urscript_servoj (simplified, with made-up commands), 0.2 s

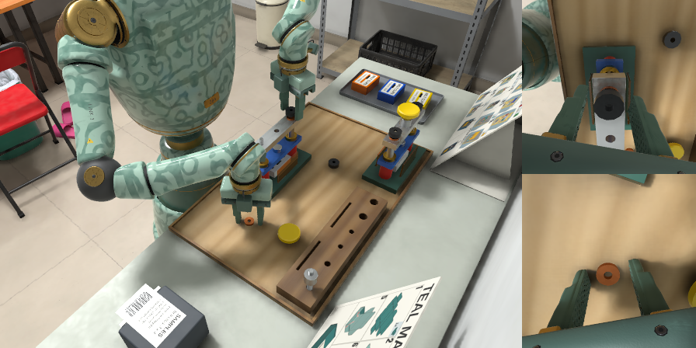R joints 45 37 -56 103 91 -117 -29, 433 -198 21, 1 0 -100, 87 50 1, 42. L joints 129 8 -132 112 129 -56 173, 386 46 174, 0 1 -100, 97 -25 -1, 44. Torso joints 356. Base. Camera 870 -676 822, -45 54 -71, 79 61 -4
right: servoj([0.7804, 0.6483, -0.9822, 1.7999, 1.5831, -2.0449, -0.5004])
right: rq_move(157)
left: servoj([2.2439, 0.1317, -2.2963, 1.9548, 2.2588, -0.9858, 3.0192])
left: rq_move(152)
set_torso([0.356])
set_base([0.000, 0.000, 0.0000])

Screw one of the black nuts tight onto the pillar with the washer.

right: servoj([0.7810, 0.6479, -0.9826, 1.8002, 1.5836, -2.0458, -0.4992])
left: servoj([2.2425, 0.1332, -2.2948, 1.9556, 2.2575, -0.9879, 3.0155])
set_base([0.000, 0.000, 0.0002])
